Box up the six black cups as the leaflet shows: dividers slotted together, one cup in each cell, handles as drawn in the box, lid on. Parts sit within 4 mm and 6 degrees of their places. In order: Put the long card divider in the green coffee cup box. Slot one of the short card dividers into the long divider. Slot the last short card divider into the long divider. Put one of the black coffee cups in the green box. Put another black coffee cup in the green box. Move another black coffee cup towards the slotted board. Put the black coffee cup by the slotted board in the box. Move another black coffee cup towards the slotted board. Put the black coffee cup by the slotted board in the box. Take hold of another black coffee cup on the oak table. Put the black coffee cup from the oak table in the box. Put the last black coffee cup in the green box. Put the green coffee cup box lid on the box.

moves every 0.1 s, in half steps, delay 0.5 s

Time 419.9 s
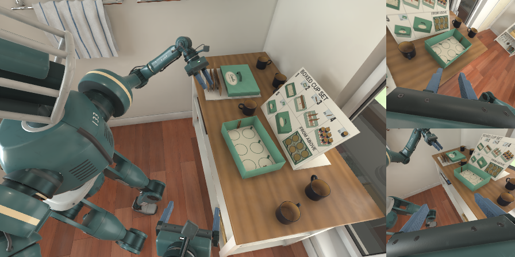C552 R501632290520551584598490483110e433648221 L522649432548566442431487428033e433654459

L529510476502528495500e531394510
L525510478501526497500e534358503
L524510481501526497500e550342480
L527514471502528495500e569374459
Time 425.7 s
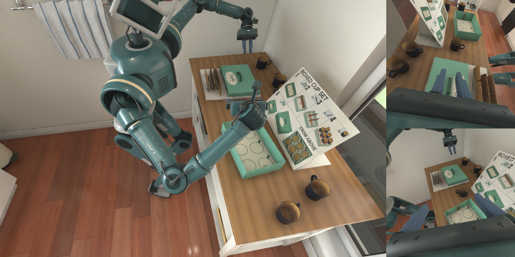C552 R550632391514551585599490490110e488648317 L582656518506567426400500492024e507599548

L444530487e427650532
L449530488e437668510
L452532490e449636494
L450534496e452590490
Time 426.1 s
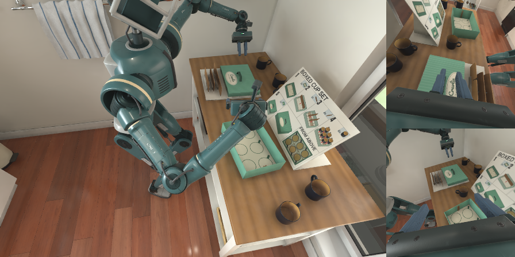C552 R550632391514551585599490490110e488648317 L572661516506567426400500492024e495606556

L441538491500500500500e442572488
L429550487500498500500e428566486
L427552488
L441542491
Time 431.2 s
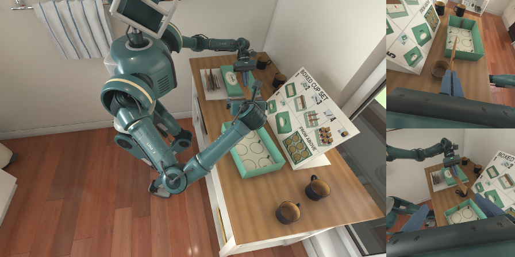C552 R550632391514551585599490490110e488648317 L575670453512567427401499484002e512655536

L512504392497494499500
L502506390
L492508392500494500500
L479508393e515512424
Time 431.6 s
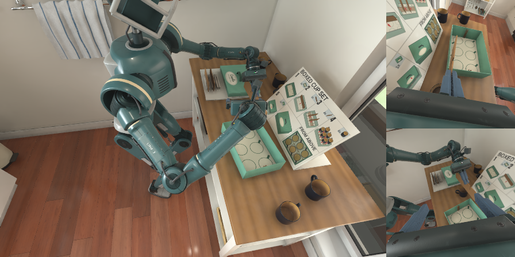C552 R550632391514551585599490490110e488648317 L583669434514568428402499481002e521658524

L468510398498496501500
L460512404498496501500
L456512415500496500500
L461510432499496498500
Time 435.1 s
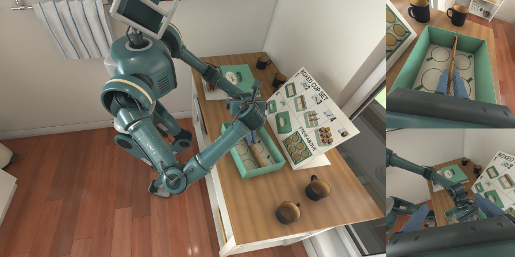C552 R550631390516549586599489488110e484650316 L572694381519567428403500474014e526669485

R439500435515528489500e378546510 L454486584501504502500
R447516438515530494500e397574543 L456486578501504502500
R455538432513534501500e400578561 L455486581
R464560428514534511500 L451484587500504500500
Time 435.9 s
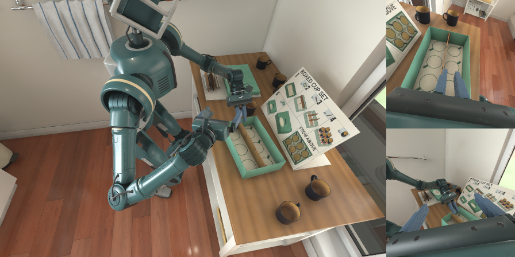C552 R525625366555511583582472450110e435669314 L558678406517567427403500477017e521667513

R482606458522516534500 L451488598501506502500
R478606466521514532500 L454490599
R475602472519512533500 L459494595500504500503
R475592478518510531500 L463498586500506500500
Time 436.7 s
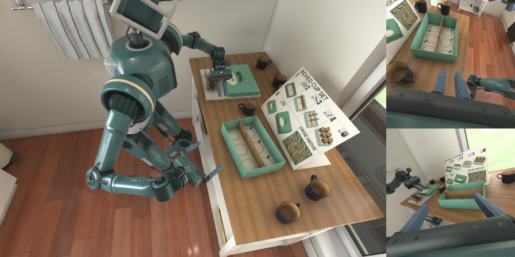C552 R515664344573518566563520425110e407677335 L538671446513567427402500482023e494642554

R457598492518510531500 L488514601500502500500
R449598498518510531500 L493522604500504500500
R442598502519510533500 L499528603500506500500
R438594508519510533500 L508534597500506500500
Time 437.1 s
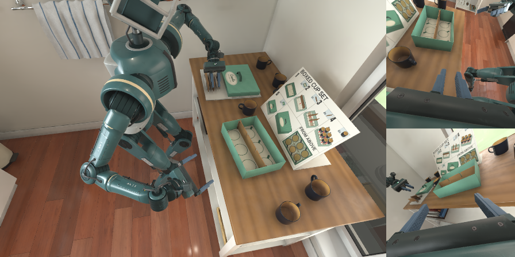C552 R510682341573524564551542425110e402676339 L532672463509567426401499486023e482606560

R433590512516508532500 L513538590500506500500
R428586516515508530500 L515536574
R423582519515508530500 L513526555
R420580522515508530500 L507516532
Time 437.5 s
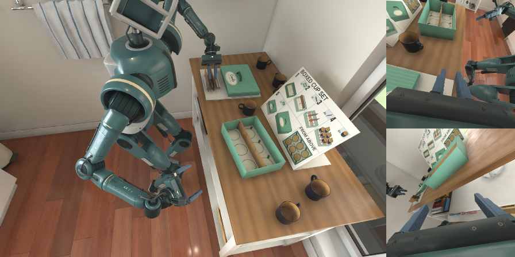C552 R500702339571531563535562430110e396674344 L530675485509567426401499487023e471598560

R420580522515508530500 L504508514
R420578522517508528500
R420578522515508528500 L500500500500502500500
R425574522515506528500
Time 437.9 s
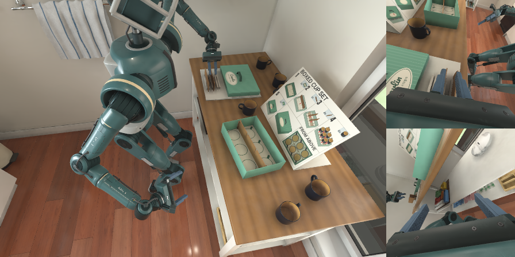C552 R486721342567539563514576437110e391671348 L532682502507566426401500490023e471600561

R432568519514506527500
R444556516511506521500
R457542512507504516500e504508509
R475524507504502509500
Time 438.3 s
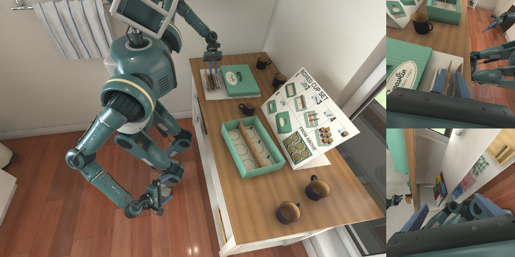C552 R469738347562545564494584447110e387670352 L533683505507567426400499490023e472601561

R490510502
R498502501501500502500
hold
hold
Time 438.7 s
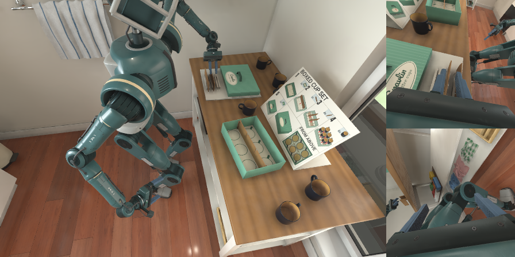C552 R456751351557549566477587456110e388671353 L533683505506566426400499491023e472601561

L500522500502500499500
L500544500502500499497
L501552502
L501542502
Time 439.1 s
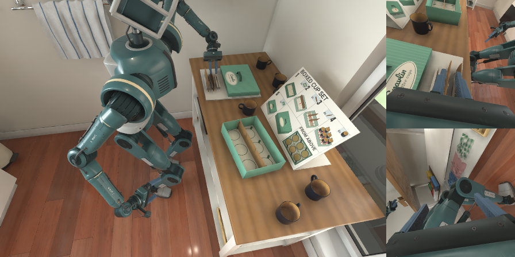C552 R454754351556550566474586457110e388671353 L533683505506566426400499491023e472601561

L500526500
hold
hold
L500500500502498499480
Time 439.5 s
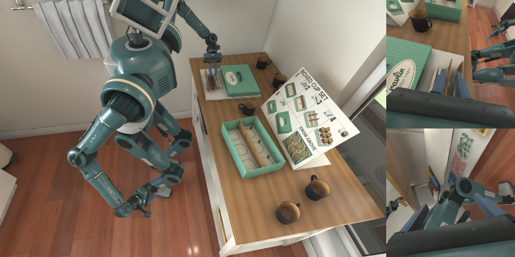C552 R454754351556550566474586457110e388671353 L533688505506567426400500491021e473603561

hold
L500500500500500500500
hold
hold
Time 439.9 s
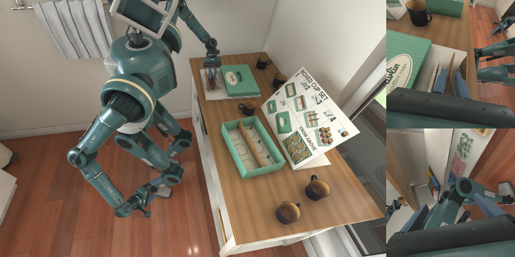C552 R454754351556550566474586457110e388671353 L533694505506567426400500491020e476607561

hold
hold
hold
L500472500
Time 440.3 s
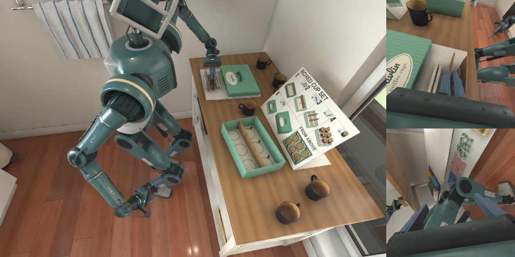C552 R454754351556550566474586457110e388671353 L533694505507567426400500491002e476607561

L500442500
L500420500
L500414500
L500424500
L498446501
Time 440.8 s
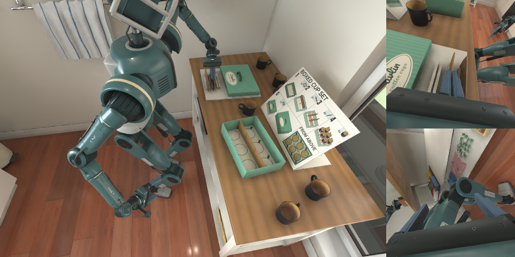C552 R454754351556550566474586457110e388671353 L533694505507567426400500491002e476607561

L499472498
hold
hold
L501500502
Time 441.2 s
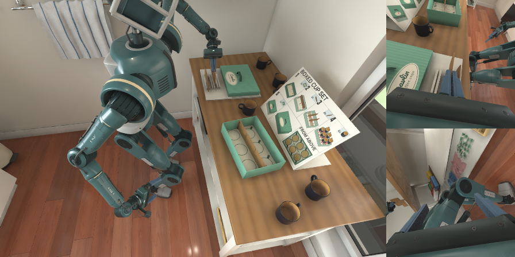C552 R454754351556550566474586457110e388671353 L533675505507567427400500490002e468597560

hold
Le491512504
L500500500e488528507
Le484534509
Le486536508
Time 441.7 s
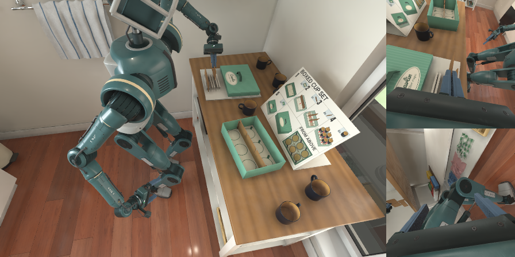C552 R454754351556550566474586457110e388671353 L533672505507567426400500491002e467595559

Le484534507
Le487532506
Le489534505
Le491534504
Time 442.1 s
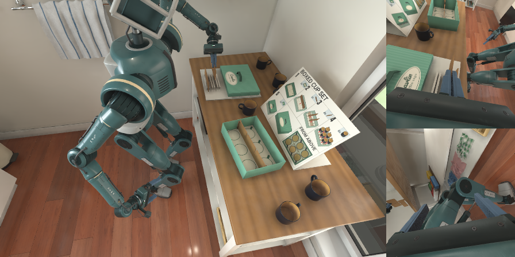C552 R454754351556550566474586457110e388671353 L533672505507567426400500490002e465598560

Le486532504
Le488534503
Le490534502
L500498500e490536502
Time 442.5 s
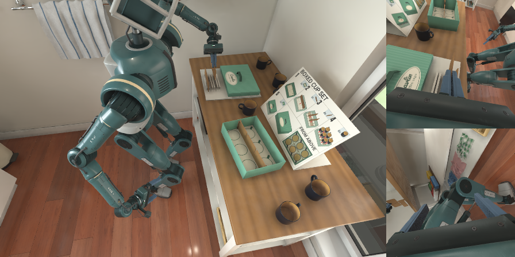C552 R454754351556550566474586457110e388671353 L533672505507567426400500490002e462605562

Le492534501
Re500500500 Le491534500
Re499500498 Le493536499
L501500502502500499500e490538498
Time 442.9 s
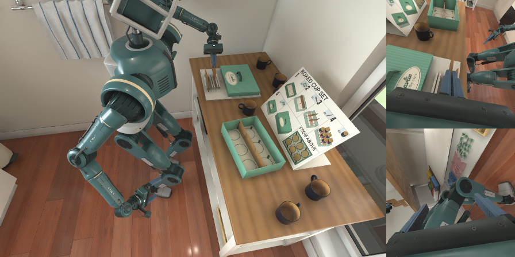C552 R454754351556550566474586457110e388671353 L533672505507567426400500490002e459614562

Le492540497
Le494538496
Le494534496
hold
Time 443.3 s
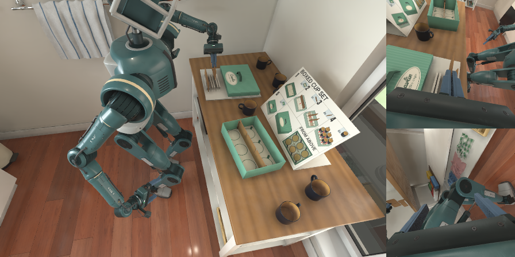C552 R454754351556550566474586457110e388671353 L533672505507567426400500490002e457621562

hold
hold
L513498479500492500500
L528496455500480500500
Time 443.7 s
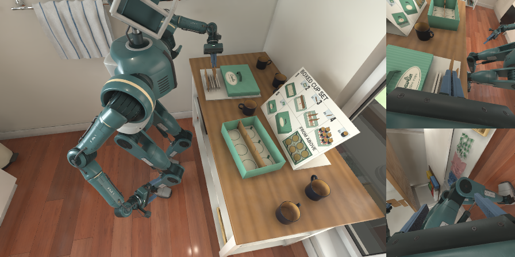C552 R454754351556550566474586457110e388671353 L533672505507567426400500490002e456629562

L541494430500468500500
L551494417500460500500e537490504
L556494408500456500500
L555494406500454500500
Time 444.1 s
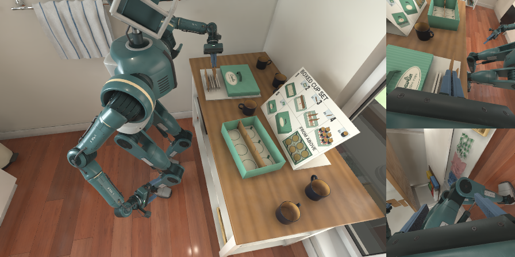C552 R454754351556550566474586457110e388671353 L533672505508567427401500490002e456629562

L547496414500458500500
L539496424497464499500
L535496430497468499500
L533498431499468498500
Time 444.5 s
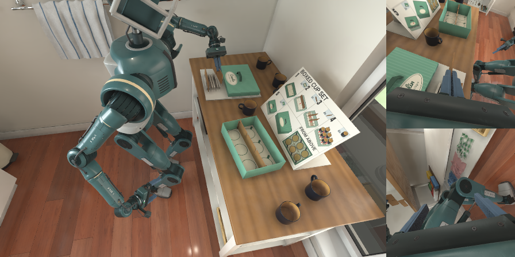C552 R454753351556550566474586457110e388671353 L542671490524568431406500467002e464626563

L532498434500468500500
L533498431500466500500
L537500420500460500500e636494432
L539502409500456500500
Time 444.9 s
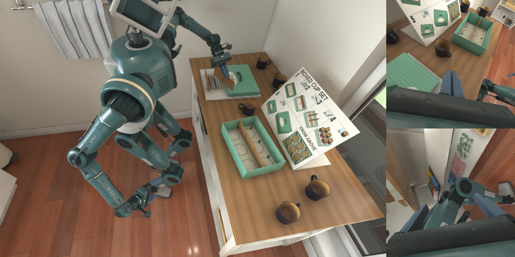C552 R454754351556550566474586457110e388671353 L552670473542568440419499442002e482621561

L538502402498454501500
L537500401497454499500
L534504402499454498500e609498341
L530506404500454500500e588498337
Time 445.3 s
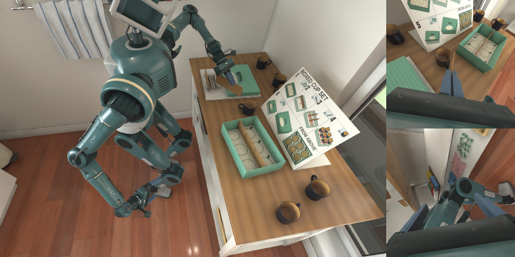C552 R454754351556550566474586457110e388671353 L559670458555568452434500425002e507618551

L527506403500454500500e563506335
L523508403501454502500e541520334
L519508400500456500500e522518335
L516510403500458500500
